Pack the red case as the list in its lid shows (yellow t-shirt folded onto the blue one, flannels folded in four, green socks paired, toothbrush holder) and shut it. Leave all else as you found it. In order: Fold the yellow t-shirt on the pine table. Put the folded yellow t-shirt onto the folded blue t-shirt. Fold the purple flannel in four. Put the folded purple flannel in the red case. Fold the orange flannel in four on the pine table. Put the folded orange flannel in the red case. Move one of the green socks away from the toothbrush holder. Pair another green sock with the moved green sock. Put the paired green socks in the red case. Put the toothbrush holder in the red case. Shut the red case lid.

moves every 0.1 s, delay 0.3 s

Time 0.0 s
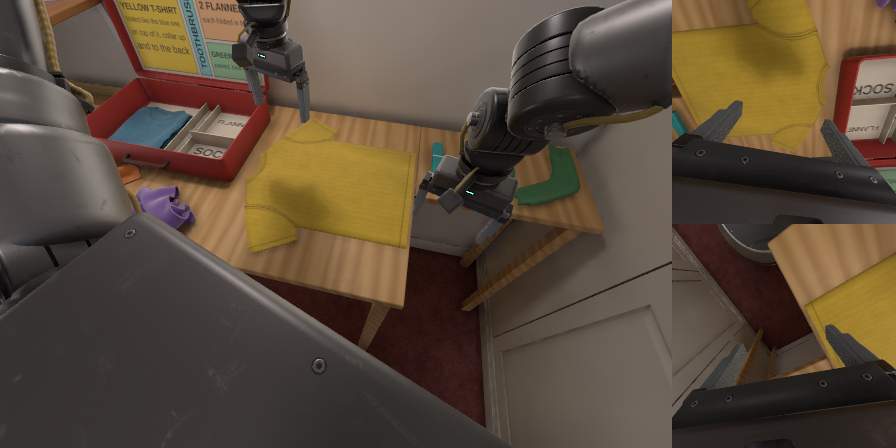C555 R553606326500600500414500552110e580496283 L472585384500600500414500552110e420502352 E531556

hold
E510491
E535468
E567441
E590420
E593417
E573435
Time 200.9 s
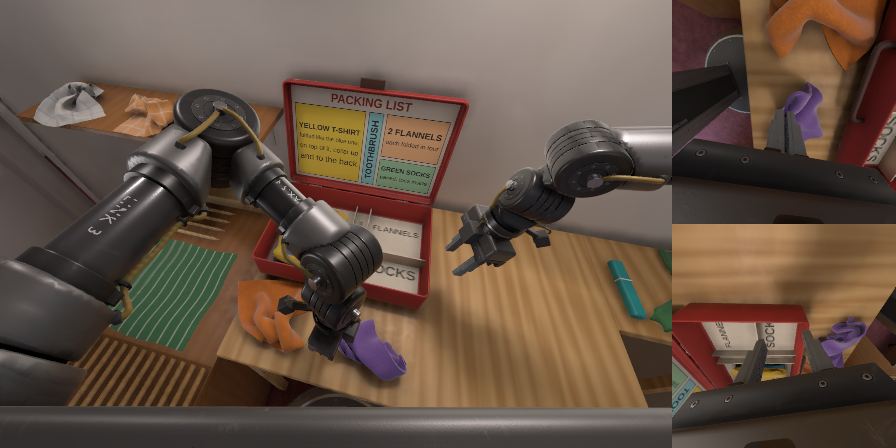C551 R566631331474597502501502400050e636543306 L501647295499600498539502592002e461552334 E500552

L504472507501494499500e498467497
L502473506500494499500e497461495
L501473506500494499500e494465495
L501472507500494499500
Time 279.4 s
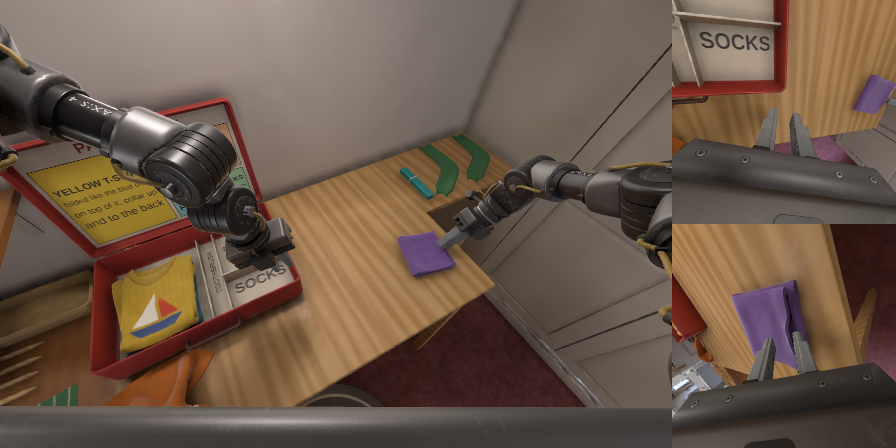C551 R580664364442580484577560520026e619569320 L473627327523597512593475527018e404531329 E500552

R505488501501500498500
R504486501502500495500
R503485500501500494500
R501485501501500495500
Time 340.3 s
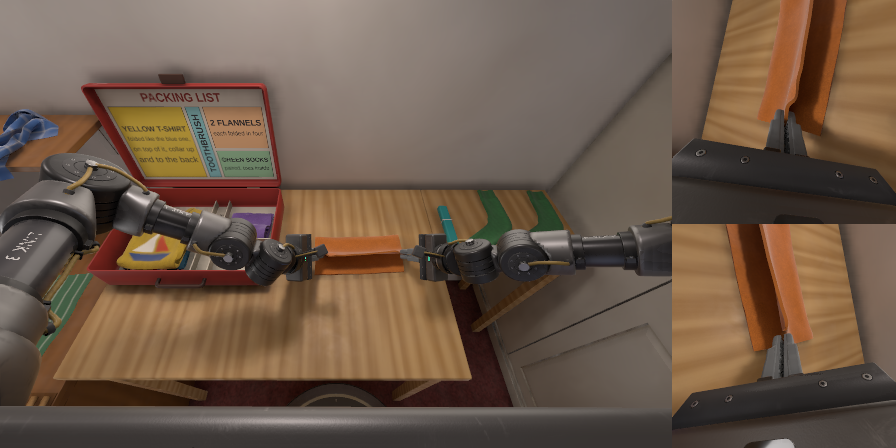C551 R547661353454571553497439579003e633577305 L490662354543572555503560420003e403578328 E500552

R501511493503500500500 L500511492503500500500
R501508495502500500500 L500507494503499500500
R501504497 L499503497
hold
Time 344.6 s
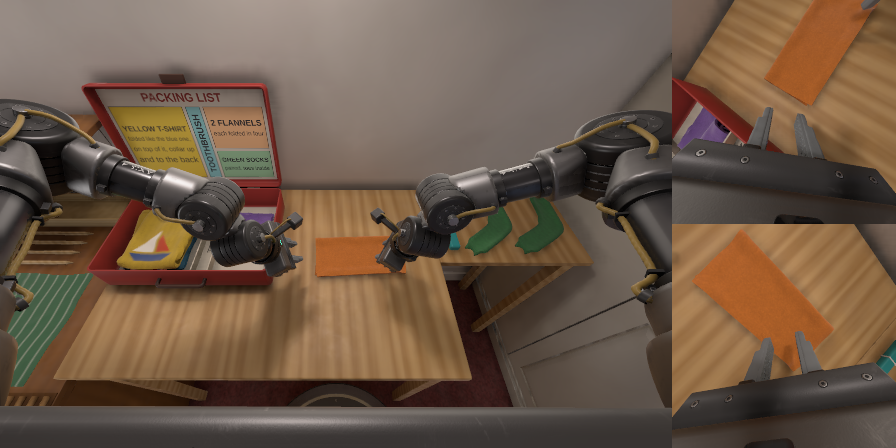C551 R528652352484590541555474579032e591559334 L474644346530585543544527415031e397554329 E500552

R474502506495515500500 L483493502491486497500e490486495
R474501506495515500500 L484491503491486497504e489487494
R475503505495515500500 L483493502490486497500
R476502505495515500503 L483492502491486497500
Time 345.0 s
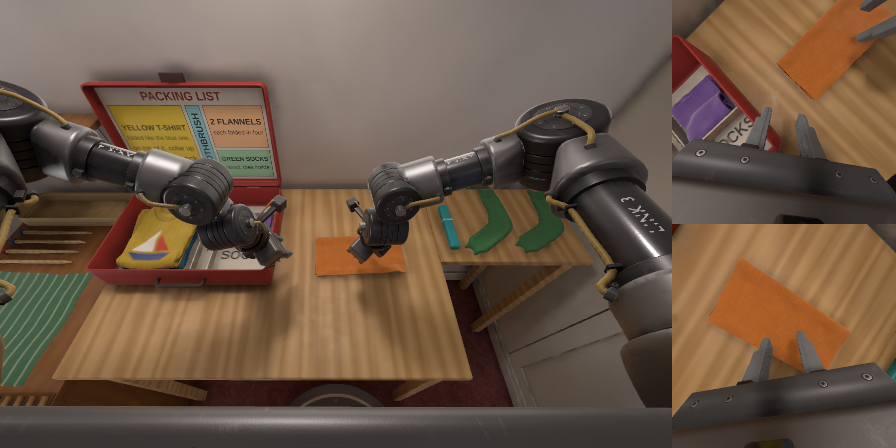C551 R515652354493593537571479567035e572559337 L467641347525589537563514423034e395547327 E500552

R478503504495515500500 L483492502491485497500
R480503503495515500500e467499497 L484492502491485497504
R482503503495514500500e471496497 L484492502491486497500
R483502504495514500503e473502496 L483492502491486497500
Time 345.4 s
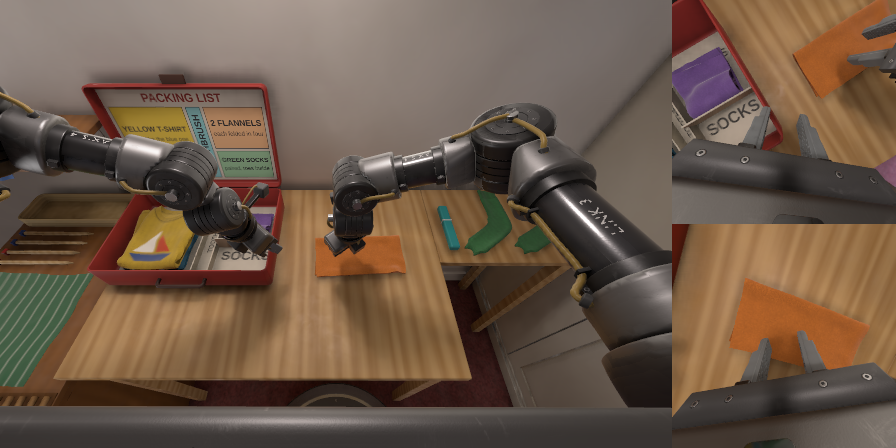C551 R505653357500595530584484551038e558562337 L460638347522593530577502437038e389543324 E500552

R485503503495515500500e476507495 L483492503490486497500
R486503503495515500500 L484492503490486497504
R489504502495515500500 L483493502491485498500
R490504501495515500503e478504494 L483493501491485498500
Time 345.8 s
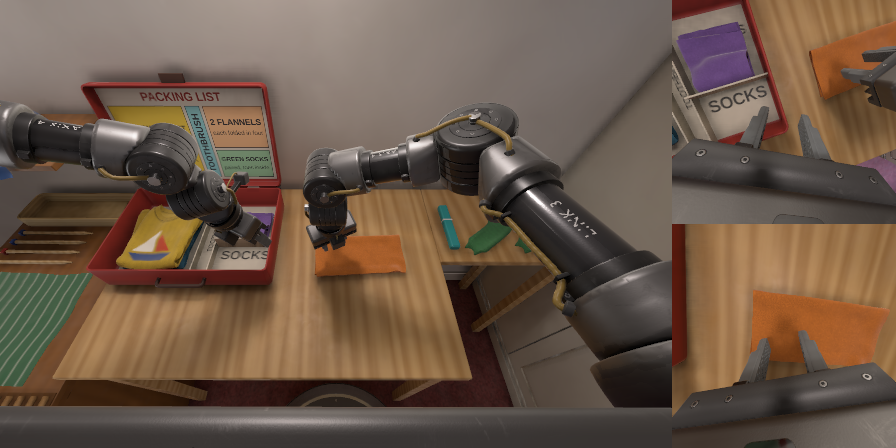C551 R498654358506597522593487533041e546561335 L453634349521595522589490455042e384540321 E500552

R491504501495515500500e480503493 L483492502491485497500
R492504501496514500500e482504493 L483492502491486497504
R494505500498509500500 L483492503491486497500
R496508500 L485493502491487497500
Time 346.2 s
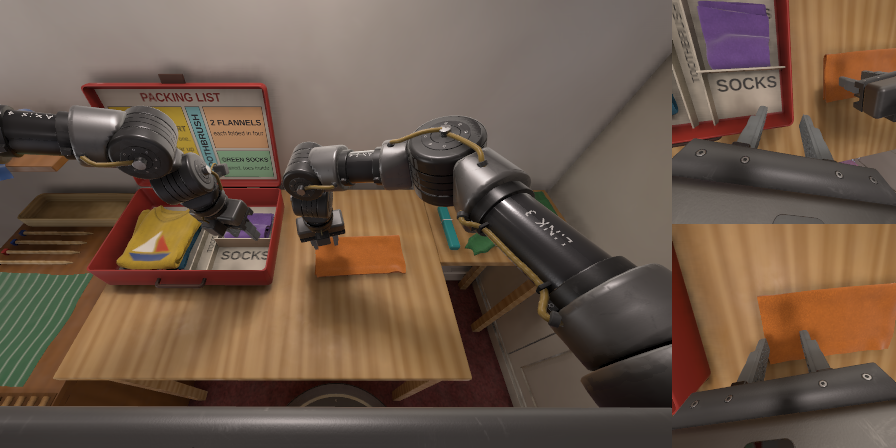C551 R493656359510599513599489513044e537564332 L446631349521597513596482477046e379538317 E500552

R496510500 L491495501494491498500
R496512500
R496514500 L500500500
R497515500
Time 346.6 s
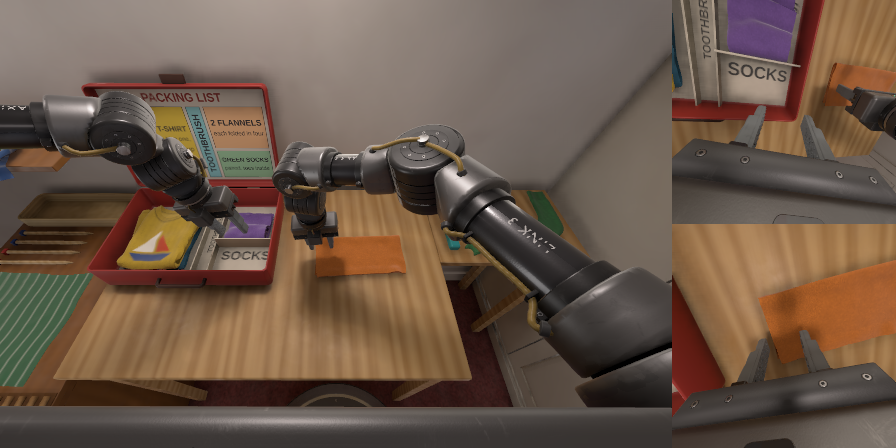C551 R490659359511599509599489502044e533567330 L439628350524597506597476499050e375538314 E500552

R498515500
R498514500
R499512500
R499511499
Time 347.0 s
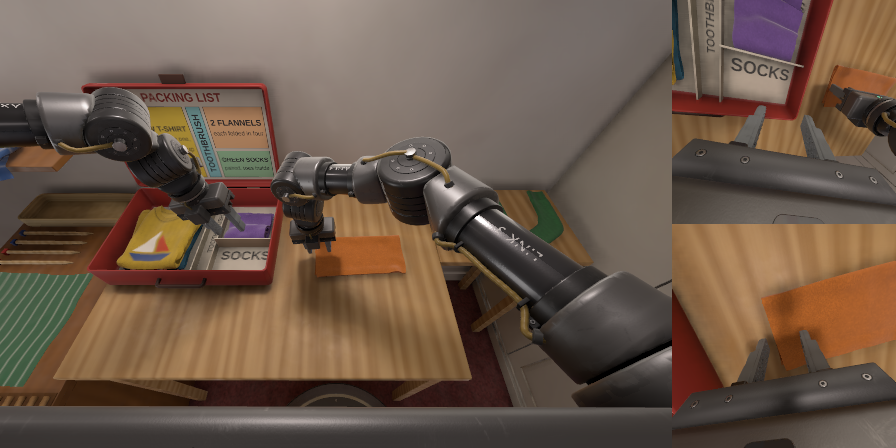C551 R489665359511599509599489503044e530571328 L439628350524597505597476500050e375538314 E500552

R500509500
R500507500
R500505500
R500503500
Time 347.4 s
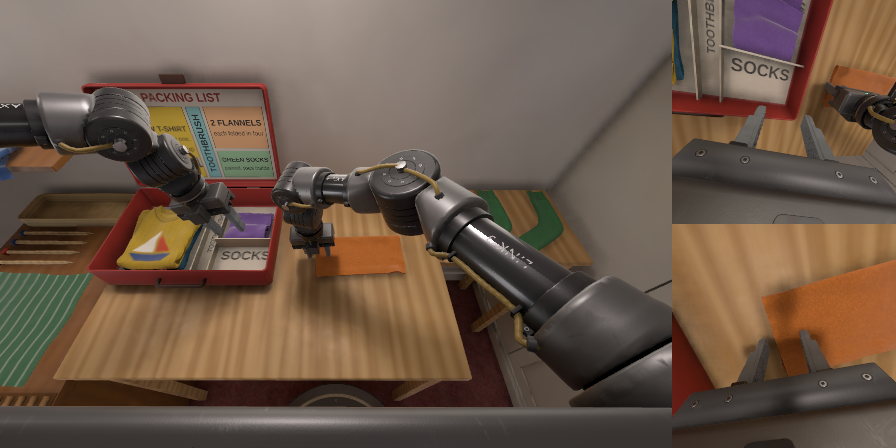C551 R488670359511599509599489503044e528574327 L439628350524597505597476500050e375538314 E500552

hold
R500501500
hold
hold
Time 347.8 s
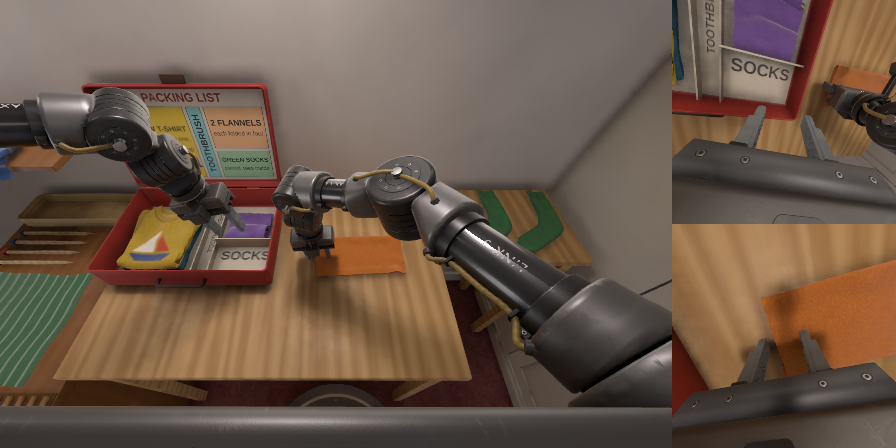C551 R488672359511599510599489503044e527575326 L439628350524597505597476500050e375538314 E500552

hold
R501501500499500500496
R502501501499501500491
R503501501499501499500
R503500501500500498494
R504501500500500497500
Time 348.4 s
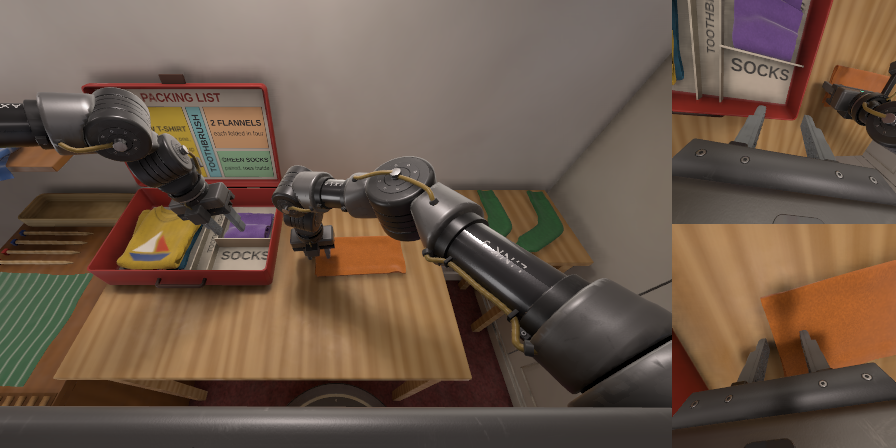C551 R489672359511599509599488502035e527576326 L439628350524597505597476500050e375538314 E500552

R504501500500500498495
R504501500500500498500
R503500500501500499495
R504500500
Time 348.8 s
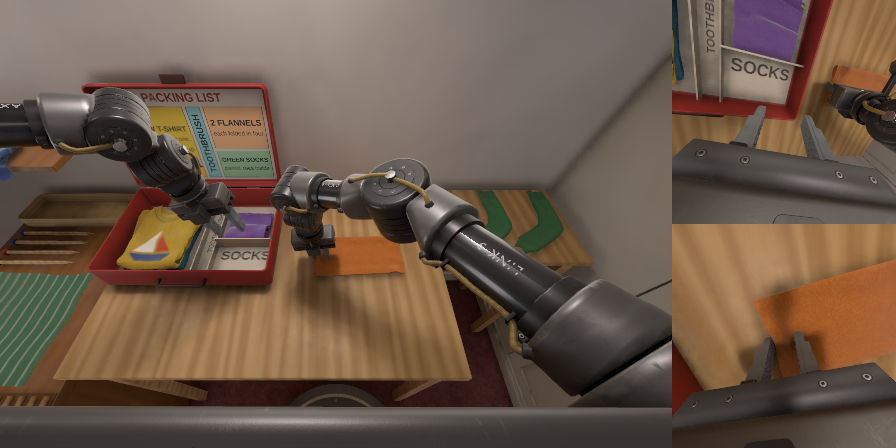C551 R490672359515599508599485502024e525576325 L439628350524597505597476500050e375538314 E500552

R503500500500500500496
R503501501500500501500
R503501501500500503494
R504500501500500504500
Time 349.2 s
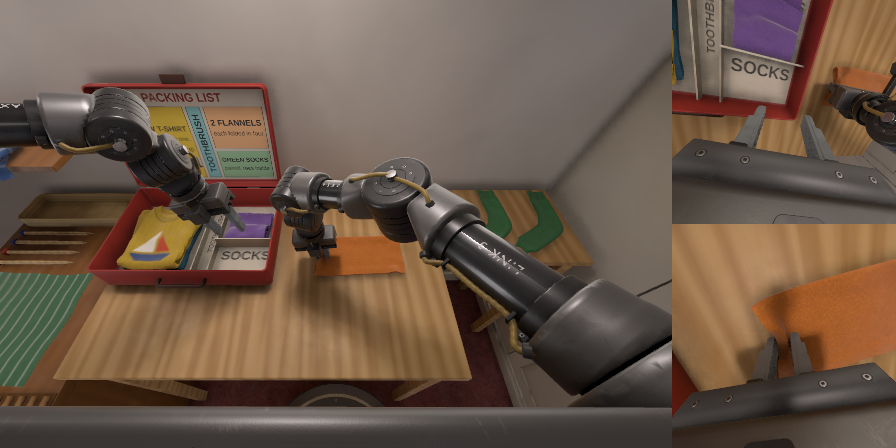C551 R491672359516598509599484502016e526575326 L439628350524597505597476500050e375538314 E500552

R504500500499500505494
R504501500499500506494
R503501500500500507495
R502500500500500505495
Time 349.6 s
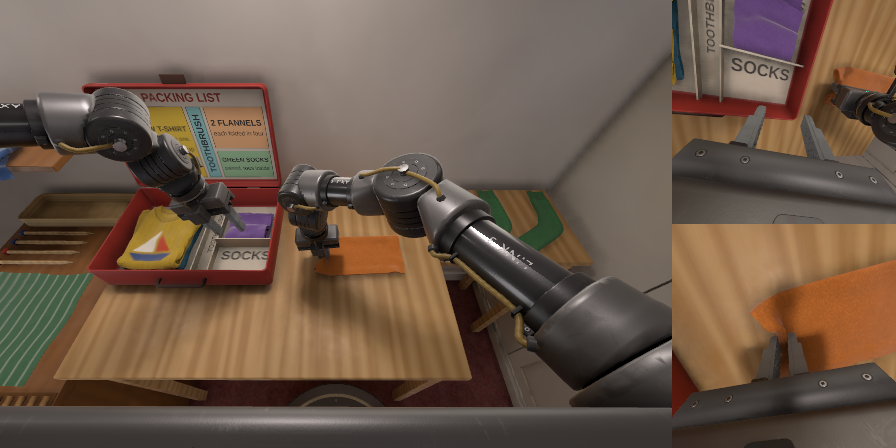C551 R492672359511599508599489502010e532575328 L439628350524597505597476500050e375538314 E500552

hold
hold
hold
hold
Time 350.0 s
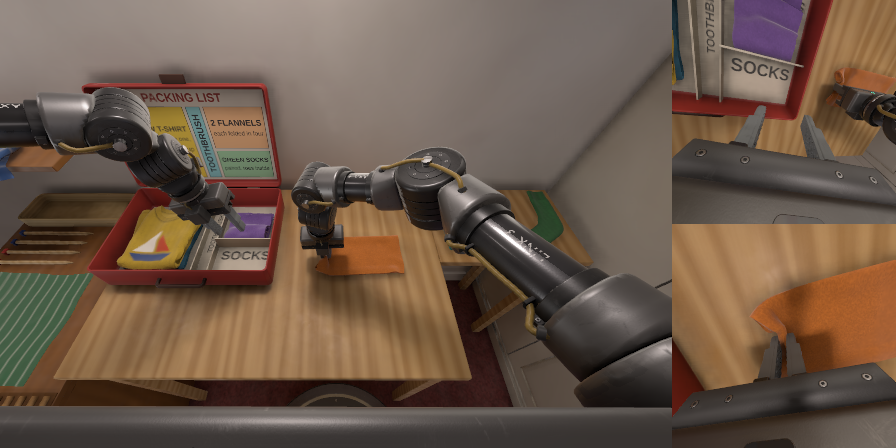C551 R493671359505600508600495502009e538574331 L439628350524597505597476500050e375538314 E500552

hold
hold
R502496500
R503490500500499499500
R505486501
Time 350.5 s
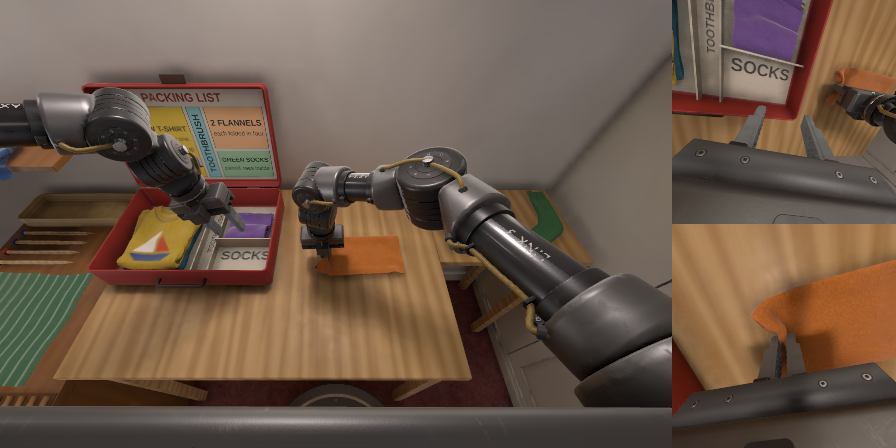C551 R493671359505600508600495502009e538574331 L439628350524597505597476500050e375538314 E500552

R506485501500500499500
R508484500
R508484500499500499500
R509484501499500500500
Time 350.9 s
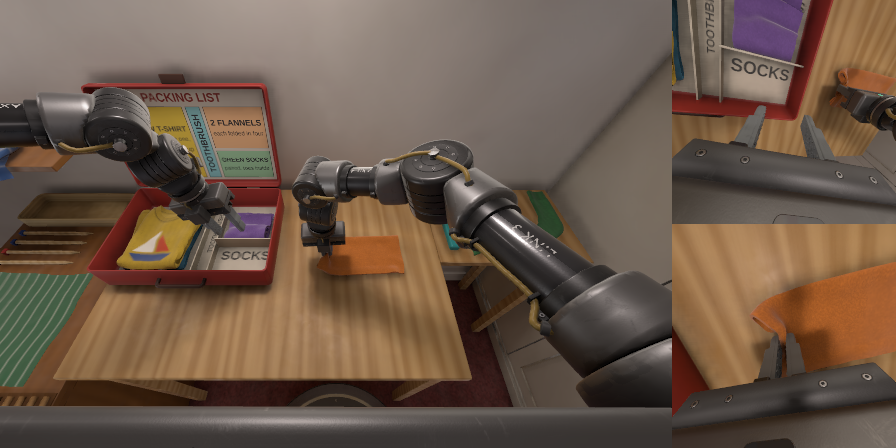C551 R495666359506599508600494503008e541571332 L439628350524597505597476500050e375538314 E500552

R511484500499500502500
R514482500499500503500
R516483500e521481506
R517484501499500502500e522480505
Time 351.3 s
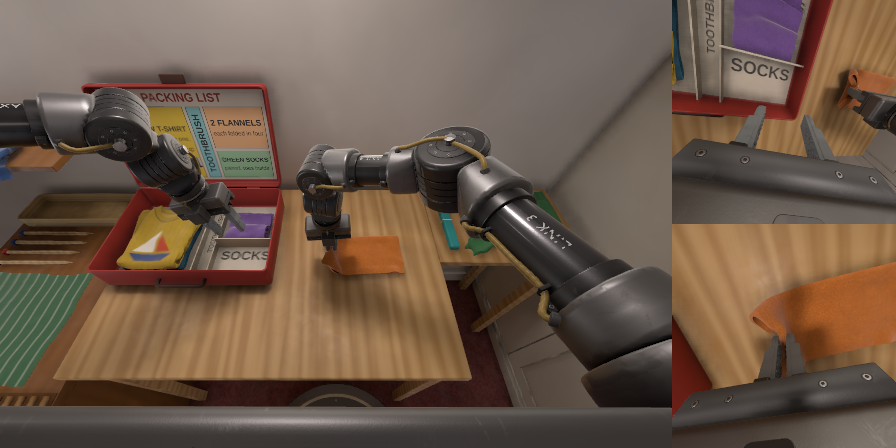C551 R499660360505600508600495503008e547566334 L439628350524597505597476500050e375538314 E500552

R517486500498500503500e523484505
R518488500498500505500e533490503
R520490501499499508500e540493503
R521491501499499509500
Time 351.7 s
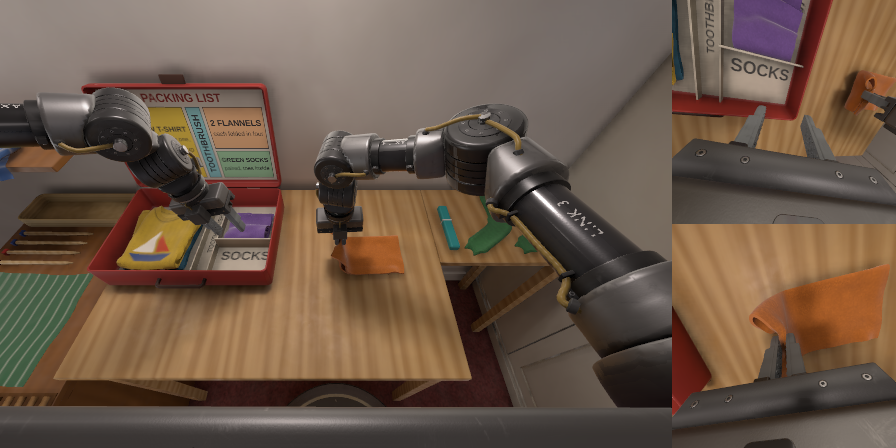C551 R505653360502600506600498503008e556559337 L439628350524597505597476500050e375538314 E500552

R521492500499500509500
R521494500498500509500e543506496
R521497500498500510500
R522500500498499511500
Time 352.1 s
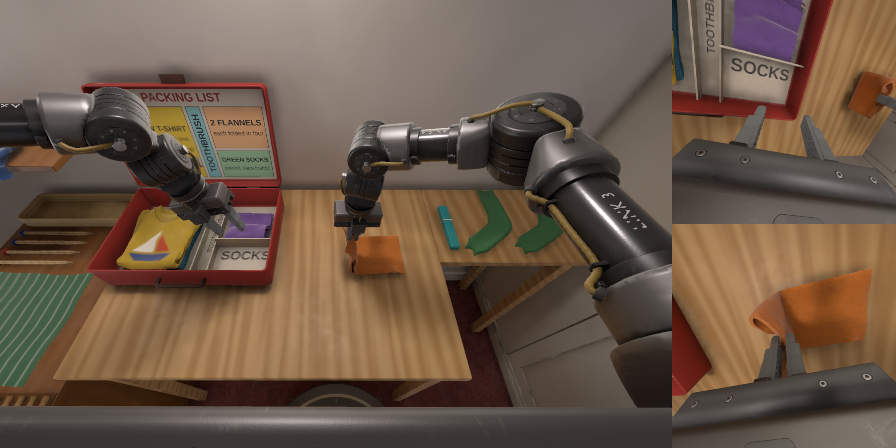C551 R514649360491599505600509504008e573557337 L439628350524597505597476500050e375538314 E500552

R523502501499499512500
R523504501498500513500
R523505501498500513500
R522507501498500513500
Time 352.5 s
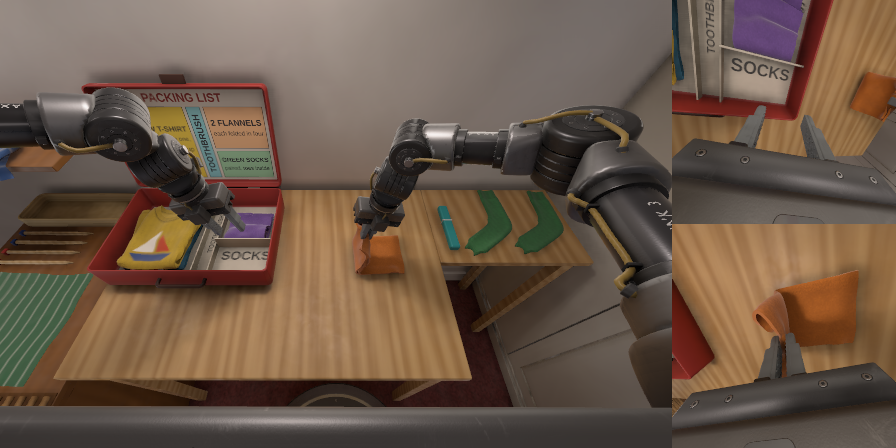C551 R523649360476597502597524504008e591561334 L439628350524597505597476500050e375538314 E500552

R521508500498500513500
R520509500498500513500
R518510501499500512500
R516513500500500512500
